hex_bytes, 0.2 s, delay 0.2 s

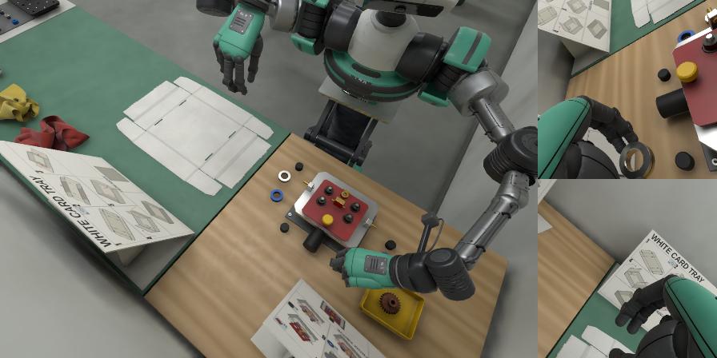R -38 407 463, 0 100 0, -54 0 -84, 23, tips 15 28 124, 24 66 126, 6 66 125, -10 40 66, -21 39 60. L 207 641 125, 0 100 -1, 95 -1 -31, 33, tips 15 -21 124, 24 -69 126, 6 -68 125, -10 -41 57, -22 -41 52. Base. Camera 766, 2 87 49, 100 -3 0

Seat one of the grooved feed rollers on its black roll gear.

800800800800800800C338008008008008008008008008008008008008008008009DF7967F97FF8019CDCFD8008008008008008008008008007F47F77F6800800800800800800
